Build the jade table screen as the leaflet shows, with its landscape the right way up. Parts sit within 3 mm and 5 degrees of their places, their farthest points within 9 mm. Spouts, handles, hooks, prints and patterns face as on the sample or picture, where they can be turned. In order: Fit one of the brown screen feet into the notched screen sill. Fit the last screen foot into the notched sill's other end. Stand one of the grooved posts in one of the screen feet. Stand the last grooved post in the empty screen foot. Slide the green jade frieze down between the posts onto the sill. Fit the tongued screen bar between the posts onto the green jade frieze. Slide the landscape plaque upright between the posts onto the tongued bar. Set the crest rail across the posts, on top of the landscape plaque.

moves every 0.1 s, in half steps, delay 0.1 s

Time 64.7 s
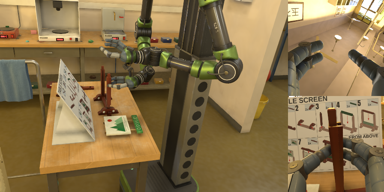C526 R465636549404510475475498597010t500487644i512514645m488514646e506586654 L461578528406475523472523407042t500530645i512471646m488471646e595582492

hold
hold
R503502500500498503500
R504504502
R504510502
R503512500
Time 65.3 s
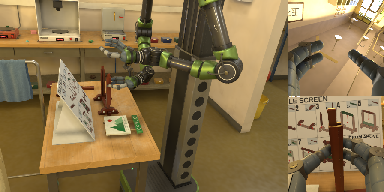C526 R464636549404509475474497597010t500487644i512514645m488514646e506586654 L461578528406475523472522407042t500530645i512471646m488471646e595582492

R500516500
R500518500
R501522501
R501524501
R500528503
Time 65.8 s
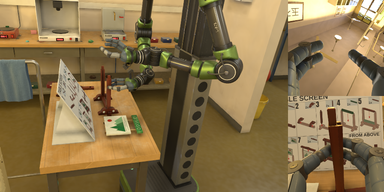C526 R465638549404508474474497597010t500487644i512514645m488514646e506586652 L462578528406475523471522407042t500530645i512471646m488471646e595582492

R499528501
R499528501
R499526501
Rt500526485i500480491m500478489
R498518504
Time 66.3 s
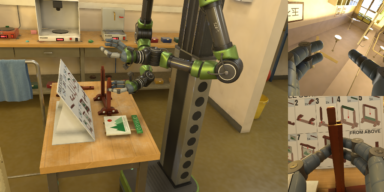C526 R465642549404507474474498597010t500487644i512514645m488514646e506587650 L462578528406475523471522407042t500530645i512471646m488471646e595582492

R498510504
R498504504
hold
R500504503
hold
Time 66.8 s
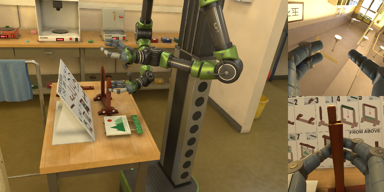C526 R465642549404508474474497597010t500487644i512514645m488514646e506587650 L462578528406475523472522407042t500530645i512471646m488471646e595582492

hold
R500502500t500520490i500485494m500483493 L508508503493504493500
R500500500500500500500t500507497i500495498m500494498 L515520508487506485500
Rt500499500i500501500m500501500 L525532513478510479500
R503498500t500498500i500502500m500502500 L530540516473512473500
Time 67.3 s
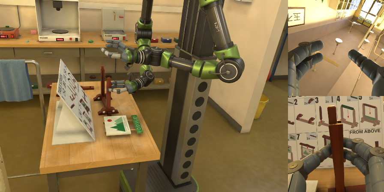C526 R465642549404508474474498597011t500486644i512515645m488515647e506587650 L463580529405481526471520406042t500530645i512471646m488471646e597582491

R517486504t500497500i500503500m500503500 L533546516469514471500
R533472510t500496500i500503500m500503500 L536548516468516470500
R549462515t500491500i500508500m500508499 L536550516468516470500
R553464520499502496500t500492501i500507501 L536550513468516470500
R542480526496506487500i500504501m500505500 L536552513469516471500
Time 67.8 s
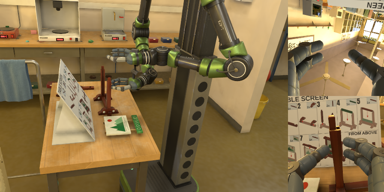C526 R470637551404508474474498597026t500479645i512522646m488521647e501586652 L470591532407508537463506407042t500530645i512471646m488471646e602577486

R529500538494510478500 L535554512469518471500
R516520548490516471500 L536556510468518473500
R507534553488520468500 L536554510468518473500
R496544552486524464500m500499500 L536556508468518473500
R486548550486524464500 L535558506466518471500
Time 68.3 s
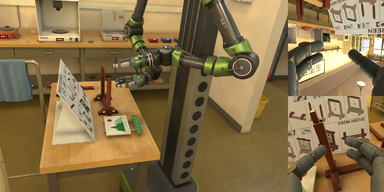C526 R475640560405524482484507598032t500475645i512524647m488525647e490584652 L478603535417536543452493413042t500530645i512471646m488471646e606573483

R478552547486526464500 L537560505466520471500
R474554542486526464500 L537560505468520473500
R471558537486528464500 L537560502468520473500
R470560532486528467500 L535562501468520473500
R472562525486528467500 L534562499468520473500
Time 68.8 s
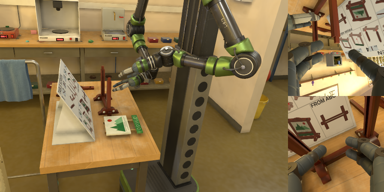C526 R470652569412548496506519598032t500475645i512524647m488524647e492583656 L486616535433562541438484424042t500530645i512471646m488471646e606572481

R473562521486528469500 L533562498468520473500
R478556514487526474500 L531562496470522473500
R481546509488522478500 L532562493470522473500
R487528504492514485500 L530564492470522473500
L529562490470524473500
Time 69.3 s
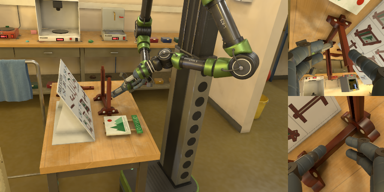C526 R465664573424565507529525592032t500475645i512524647m488524647e505584657 L493630534454582533423482438042t500530645i512471646m488471646e605573482

L528564489470524473500
L526564487470524473500
R500500500 L526564484470524473500
L522564483472524472500
L520562480473524470500
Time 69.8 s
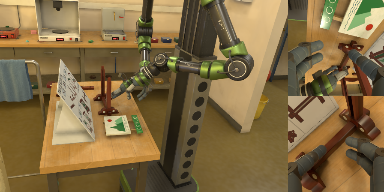C526 R465665573426566507531525592032t500475645i512524647m488524647e508584657 L499644531476595520411487457042t500530645i512471646m488471646e603576486

L517560477473524470500
L514556480475524472500
L511556479477522475500
L508554485483518481500
L505552488489512485500
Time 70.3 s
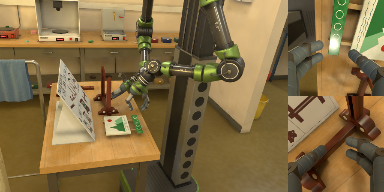C526 R465665573426566507531525592032t500475645i512524647m488524647e508584657 L503657526498600504403500474042t500530645i512471646m488471646e598581493

L503536495
hold
hold
hold
hold
L499512499
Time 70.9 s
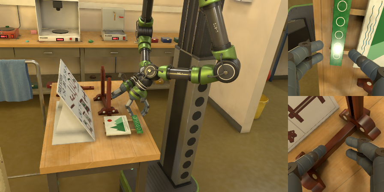C526 R465665573426566507531525592032t500475645i512524647m488524647e508584657 L504663525503600501403504478042t500530645i512471646m488471646e595583495

L499524499499500501500
L497540497
L499548499
L497550500
L500546500
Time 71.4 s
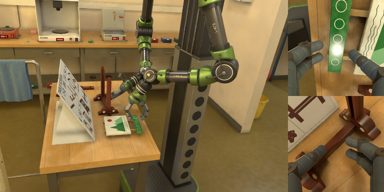C526 R465665573426566507531525592032t500475645i512524647m488524647e508584657 L503670525503600500403503478042t500530645i512471646m488471646e593584496

L500532500
hold
hold
hold
R501478504499508496500t500503500i500497500m500497500 Lt500496500i500503500m500504500
R502452509496516493500t500505499i500496499m500496499 Lt500495500i500504500m500505500
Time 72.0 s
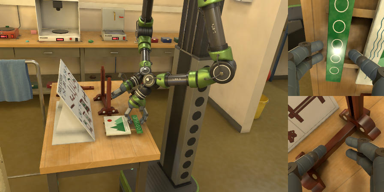C526 R465665573426566507531525592032t500475645i512524647m488524647e508584657 L503675525503600500403503478042t500530645i512471646m488471646e591585497

R502420509492526488500t500502500i500498500m500498500 Li500504500
R500398506489532485500t500505499i500496499m500496499 Lt500495500i500504500m500505500
R496386498488536481500t500499500i500500501m500500501 Lt500495500i500504500m500505500
R492384488488538478500 Li500504500m500505500
R487386474489538475500t500498501 Lt500501500i500504500m500499500
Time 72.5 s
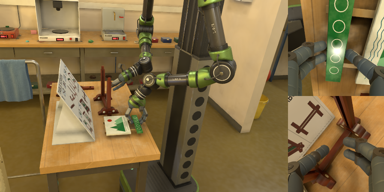C526 R465649575434573516549526583023t500480645i512520646m488520646e510582661 L503675525503600500403503478029t500523645i512477646m488477647e591585497

R481388461489536475500 Lt500499500i500499500m500501500
R473392446487534474500m500500499 Lt500488496i500507498m500509497
R468396435487532474500 L500496500t500476490i500515495m500518494
R463404423487530471500 L500478500t500471486i500522492m500523491
R461414417488528468500 L499458499500500503500t500473487m500524491
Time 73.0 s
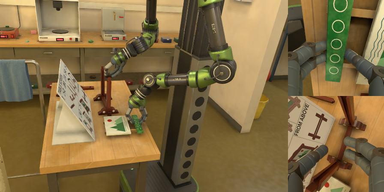C526 R461626566455586523573521565026t500478646i512521647m488521646e518588648 L503675525503600500403503478025t500520645i512478646m488478646e591585497

R457426410485526465500 L493442498498500507500i500523491
R456434406485522465500 L486438499495498515500
R454446401485520462500 L473442500490498525500
R455454398485520462500 L463448501487498533500
R460468396487520461500 L456450502484496539500
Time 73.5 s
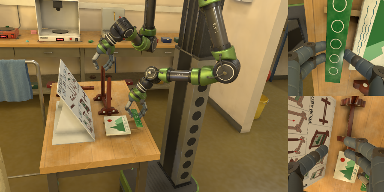C526 R453611547482596520588506548026t500478646i512521647m488521646e511594615 L501664524495600498403495477024t500519644i512478646m488478646e594583494

R470480395489520461500 L455452503484496542500
R487500399489518461500 L450452504485496543500
R504518405491516463500 L450456504485496543500
R519540419492514467500 L450458504485496543500
R529556436492512473500 L450462504485498543500
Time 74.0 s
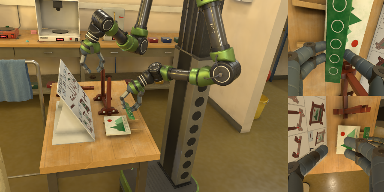C526 R448608524513598512592483536026t500478646i512521647m488521646e496590590 L490654524467593486410464477024t500519644i512478646m488478646e590583486

R529562461494508481500 L449464503485498543500
R525558483 L448464501486498545500
R516540497 L449466500486498545500
L449468500486498545500
L448468501486498545500
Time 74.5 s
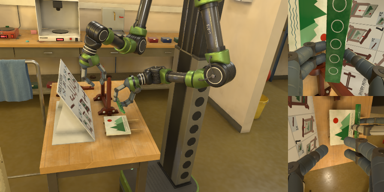C526 R454620515527596509591472531026t500478646i512521647m488521646e495589587 L478646524440576477426435480024t500519644i512478646m488478646e584585486

L448468501486498545500
L447466504488500543500
R503498503 L447466507488502543500
R503498503 L447466510489502545500t500475488m500524490
L448468514488502543500
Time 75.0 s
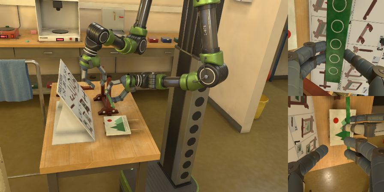C526 R454620515527596508591472531026t500478646i512521647m488521646e495589587 L466639524419551470451414487024t500519644i512478646m488478646e579589492

L454472514489502539500
L464476514491502532500
L478484509
L490490507498502510500
hold
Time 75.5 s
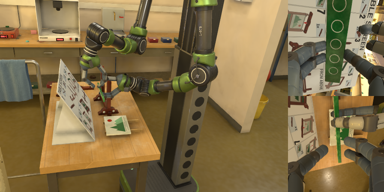C526 R454620515527596508591472531026t500478646i512521647m488521646e495589588 L456633526409526469475403494024t500519644i512478646m488479646e572592500

L501498501
hold
hold
hold
R507508505500502503500t500502499i500497499
R512520505498504504500t500507498i500494498m500496499
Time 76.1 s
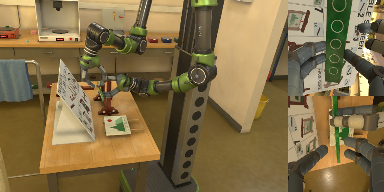C526 R454620515527596508591472531026t500478646i512521647m488521646e495589588 L456632526408524469476403494024t500519644i512478646m488479646e571592501

R519532507498506507500t500502499i500497499m500499500
R519540507498504507500t500506498i500495499m500495499
R518542508t500498501i500501501m500499501
R514542506500502503500t500502500i500499500m500498500
R510528505t500497502i500502501m500501501 Lt500476489i500524490
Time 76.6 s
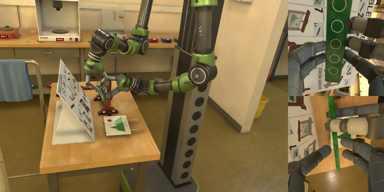C526 R457628516523597507593476529017t500483644i512517646m488518646e498591591 L456632526408524469476403494024t500519644i512478646m488479646e571592501

R504514502t500498501
hold
Ri500501500
hold
hold
hold
R503498503
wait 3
Rt500504500i500496500m500496500
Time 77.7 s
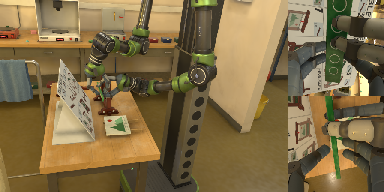C526 R458631517523597507593476528021t500481645i512518647m488518647e499591593 L456632526408524469476403494024t500519644i512478646m488479646e571592501

Rt500505500i500495500m500495500
Rt500505500i500495500m500495500
Rt500505500i500495500m500495500
Rt500505500i500495500m500495500
Rt500505500i500495500m500494500
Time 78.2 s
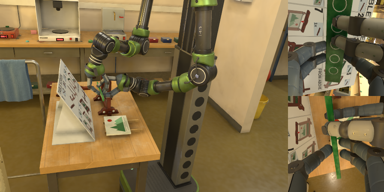C526 R458631517523597507593476528009t500487646i512512647m488512647e499591593 L456632526408524469476403494024t500519644i512478646m488479646e571592501

Rt500499500i500495500m500494500
Rt500502499i500499499m500498499
Rt500513494i500492496m500491496
Rt500524487i500485492m500485492
Rt500529482i500479489m500478488
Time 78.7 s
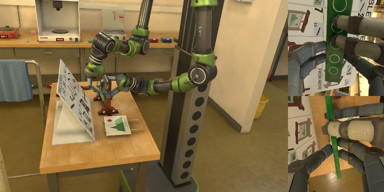C526 R458631517523597507593476528003t500489645i512509646m488509647e499591593 L456632526408524469476403494024t500519644i512478646m488479646e571592501

Rt500528483
Rt500527484
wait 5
Lt500488496i500512496m500513496
Lt500499500i500501500m500501500
Lt500501500i500499500m500499500
L504498502t500502500i500497500m500497500
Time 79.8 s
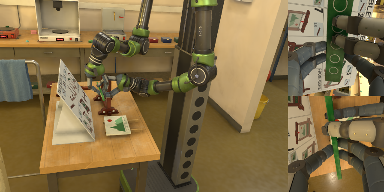C526 R458631517523597507593476528002t500490644i512508646m488509647e499591593 L456632526408524469476403494026t500521645i512478646m488478647e571592501

L519494507t500503500i500497500m500497500
L539490513t500508500i500492500m500493500
L553488520t500509500
R499496501 L556494520501500499500t500507501i500496500
R482492498499500501500 L550516520505500493500
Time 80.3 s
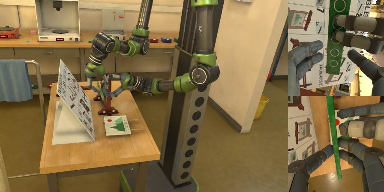C526 R458631517523597507593476528002t500490644i512509646m488509646e499591593 L462631528408525469476403494042t500529645i512470646m488471647e573591497

R461484495498500504500 L543540515509498486500
R439474504497502505500t500526485m500478488 L539570505514496480500
R428464519495502507500 L535588491518494473500
R434458546494502508500 L524592476521492470500
R448458571492500509500 L509586462523490469500
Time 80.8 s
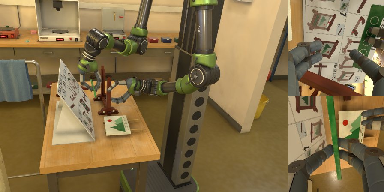C526 R447626517520598504594479528002t500490644i512509646m488509646e496590591 L471643529413538470465408485045t500532646i512469646m488469647e571591493

R473462599494498511500 L490572453524486470500
R492466617497498511500 L477560448526484472500
R516472628498498510500 L470542452521484476500
R528476630499498511500 L471526459518488481500
R540482625501498510500 L479512473511492488500
